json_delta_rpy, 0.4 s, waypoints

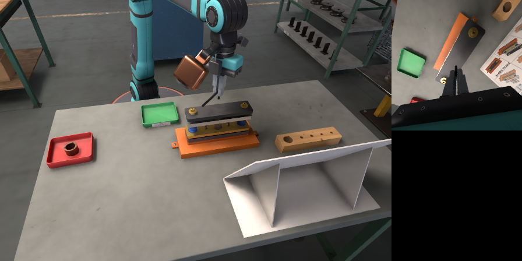R 623 407 222, 3 -1 -100, 50 87 0, 5. Camera 1274 381 668, -72 -5 -69, -8 100 1

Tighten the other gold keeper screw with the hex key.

{"arm": {"position": {"x": 22.8, "y": -78.6, "z": -12.6}, "rotation": {"roll": -1.1, "pitch": -1.8, "yaw": 2.9}, "grip": 0.00}}
